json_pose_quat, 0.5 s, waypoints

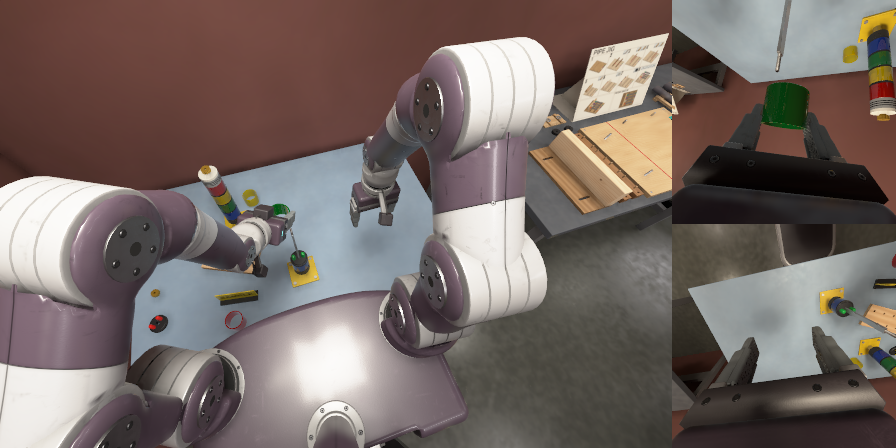R 329 -215 392, 0 0 -100, 0 100 0, 76. L 396 5 404, 65 -38 -65, 51 86 1, 57. Base. Camera 4 -21 998, 47 -15 -87, -30 -95 0
{"right": {"position": [0.329, -0.215, 0.392], "rotation": [0.002, 0.002, 1.000, -0.002], "gripper": 0.076}, "left": {"position": [0.396, 0.005, 0.404], "rotation": [0.404, 0.244, 0.875, -0.107], "gripper": 0.057}, "base": [0.000, 0.000, 0.000]}

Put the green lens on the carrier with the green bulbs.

{"right": {"position": [0.330, -0.215, 0.392], "rotation": [0.002, 0.002, 1.000, -0.001]}, "left": {"position": [0.391, -0.014, 0.221], "rotation": [0.406, 0.247, 0.872, -0.113], "gripper": 0.047}}
